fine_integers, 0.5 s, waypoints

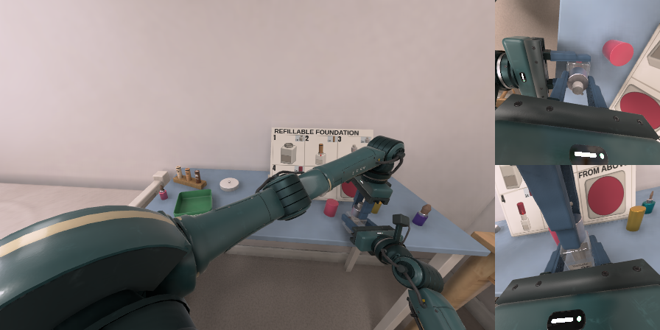R 634 98 799, 68 71 -20, 72 -69 1, 44. L 628 89 841, 1 0 -100, 79 61 0, 34. Base. Head 44 27. Camera 95 64 1212, 63 62 -46, 70 -71 0
63355,9777,79877,-19402,-8386,-15860,4373,62820,8892,84123,13776,28158,-12,3359,0,0,0,7763,4800

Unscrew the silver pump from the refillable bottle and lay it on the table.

63347,9537,79801,-19509,-8308,-15732,2051,62806,8809,84103,13739,28228,-78,2356,-2,16,0,7761,4800
